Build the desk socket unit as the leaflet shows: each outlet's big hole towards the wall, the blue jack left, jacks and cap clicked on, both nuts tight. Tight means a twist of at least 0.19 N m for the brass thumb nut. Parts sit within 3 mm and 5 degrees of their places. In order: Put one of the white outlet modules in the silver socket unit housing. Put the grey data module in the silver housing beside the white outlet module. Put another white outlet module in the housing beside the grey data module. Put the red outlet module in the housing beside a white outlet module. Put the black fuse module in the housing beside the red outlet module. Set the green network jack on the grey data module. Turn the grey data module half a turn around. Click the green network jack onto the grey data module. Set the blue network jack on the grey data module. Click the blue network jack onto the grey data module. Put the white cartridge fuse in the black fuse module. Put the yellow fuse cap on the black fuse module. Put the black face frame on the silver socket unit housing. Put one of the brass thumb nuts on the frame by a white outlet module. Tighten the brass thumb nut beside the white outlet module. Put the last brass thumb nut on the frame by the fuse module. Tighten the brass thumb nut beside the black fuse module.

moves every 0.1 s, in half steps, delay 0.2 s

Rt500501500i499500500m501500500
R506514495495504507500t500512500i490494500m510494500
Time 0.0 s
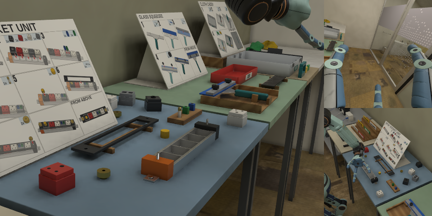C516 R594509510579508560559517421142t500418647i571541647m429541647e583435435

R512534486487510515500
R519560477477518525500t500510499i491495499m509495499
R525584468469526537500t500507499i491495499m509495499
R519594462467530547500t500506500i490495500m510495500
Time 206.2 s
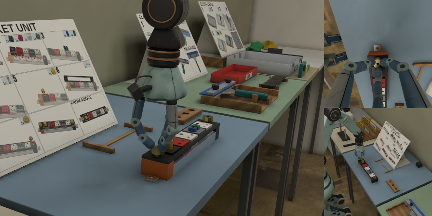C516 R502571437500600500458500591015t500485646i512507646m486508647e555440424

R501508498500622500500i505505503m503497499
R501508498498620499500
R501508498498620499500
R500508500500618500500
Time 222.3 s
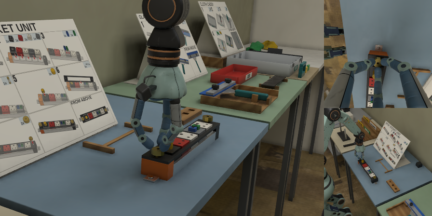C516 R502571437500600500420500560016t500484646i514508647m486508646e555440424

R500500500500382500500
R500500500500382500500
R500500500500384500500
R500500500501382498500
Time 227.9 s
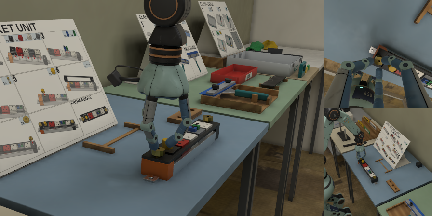C516 R502570437500600500533500594027t500478646i519510646m483512646e556440424

R500502500500484500500m499500500
R500518500
R500532500
R500524500
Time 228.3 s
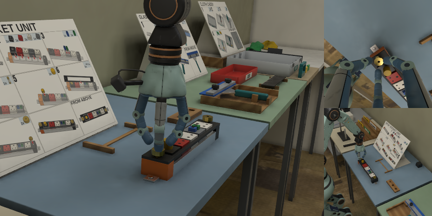C516 R502570437499600500503500600029t500477647i520511647m481512646e556440424

R500508500
hold
hold
Rt500505500i496498500m503498501
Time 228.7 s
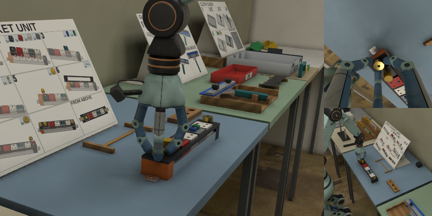C516 R502574437500600500504500600029t500477647i520511647m481511646e553441425

hold
Rt500505500i496498500m503498501
Rt500505500i501500500m505498500
Rt500505500m501500500
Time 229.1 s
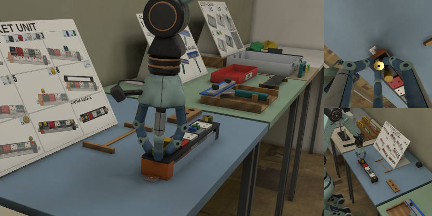C516 R502574437500600500504500600023t500482647i518510647m483509647e553441425

Rt500503498i493496497m506497497
Rt500509495i483491492m514492492
Rt500514492i478488488m520488488
hold
Rm519490489
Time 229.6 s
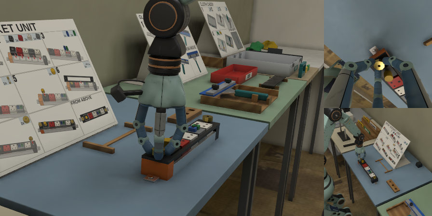C516 R502575437500600500504500600020t500484646i517510647m485509647e553441425

Rm519491489
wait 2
R498500499500520500500
R498500499500542500500
R500498500500550500500
R499498502500552500500t500515492i476489486m520487487
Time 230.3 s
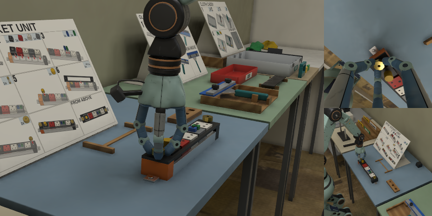C516 R502575437500600500509500600018t500485646i517509647m486508646e553442425

R497500500500552500500t500517491i472490484m521485486
R497500500500550500500t500520489i468491482m521482484
R499498502500550500500i467493482m520480484
R502498501500550500500i469495483m520478483
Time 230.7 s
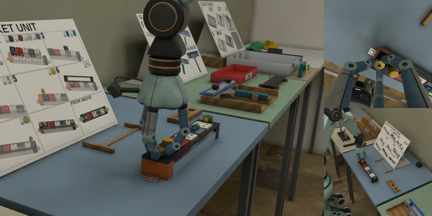C516 R502575436500600500550500586018t500485646i519504646m489512646e553442425

R502498501500552500500i469498483m519476482
R502498501500552500500t501519489i468500483m518474482
R503498500500552500500t501519489i468503484m516472483
R503498500500546500500t501519489i467504484m516471482
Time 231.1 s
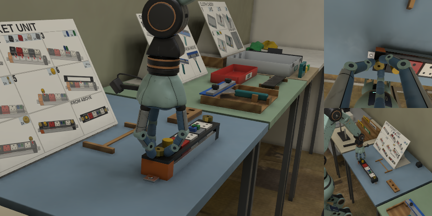C516 R502575437500600500576500565018t500485646i518500645m491515646e553442425

R504498501500530500500t501519489i467505484m515469482
hold
Rt501519489i467507484m514467481
R500500500500498500500t501519489i466508484m514466481
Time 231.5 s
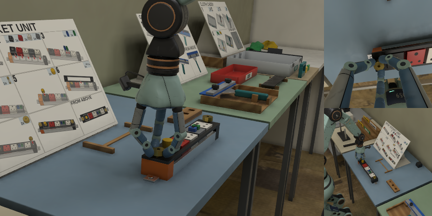C516 R502575437499600500592501539018t500485646i518500645m491515646e553442425

Rt502520489
Rt502519489
Rt502519489i467507484
Rt502519489
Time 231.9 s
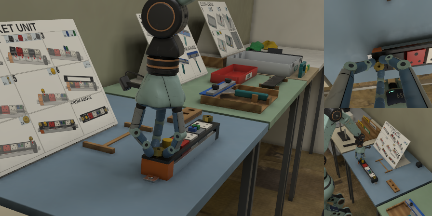C516 R502575437499600500592501540018t500485645i517501645m490515646e552442425

Rt501510495i482501493m511483491
Rt500501500i499500500m501500500
Rt500498500i502501500m498501500
Rt500496500i503503500m496501500
Rt500492500i505507500m491501500
Rt500491500i505508500m489499500
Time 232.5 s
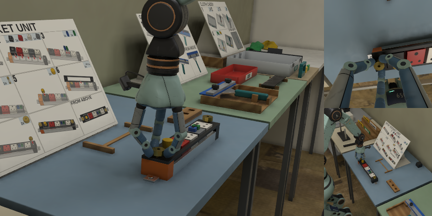C516 R502575437499600500592501540021t500483646i520500646m490517646e552442425

Rt500495501i502510501m492497501
Ri501509501
Ri502508502m499498500
Ri502509502
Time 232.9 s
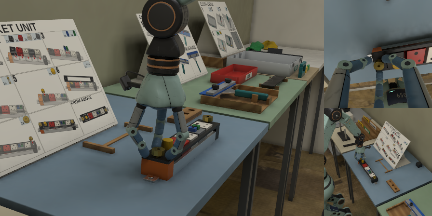C516 R502575437499600500592501539034t500474647i522507645m479515647e553442425

R503490500i502509502m500499500
R504472501i502510502
R507450505502490504500i501508502
R508432513506472509500
